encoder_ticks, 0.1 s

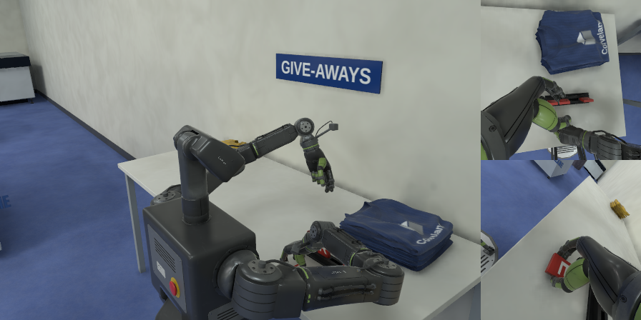R joints 78 17 -92 92 92 -50 -26, 411 91 15, 1 1 -100, -10 100 1, 45, tips 15 18 124, 24 78 125, 6 78 125, -10 40 60, -21 40 54. L joints 98 27 -72 52 100 -95 63, 593 136 268, -41 -63 -66, -74 -19 65, 40, tips 15 -19 124, 24 -74 126, 6 -74 125, -10 -40 66, -21 -39 60. Torso joints 349. Base. Camera -340 -766 828, 51 79 -34, 83 -55 -3
2930,2241,1003,3097,3100,1483,1755,45,15,18,124,24,78,125,6,78,125,-10,40,60,-21,40,54,3165,2354,1230,2639,3183,969,2761,40,15,-19,124,24,-74,126,6,-74,125,-10,-40,66,-21,-39,60,349,0,0,2048

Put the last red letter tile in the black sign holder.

2927,2241,1003,3097,3100,1486,1752,30,17,40,119,23,67,124,6,68,123,-10,41,58,-21,40,52,3165,2353,1230,2638,3183,969,2760,40,15,-20,124,23,-74,126,6,-73,125,-10,-40,66,-21,-39,59,349,0,0,2048
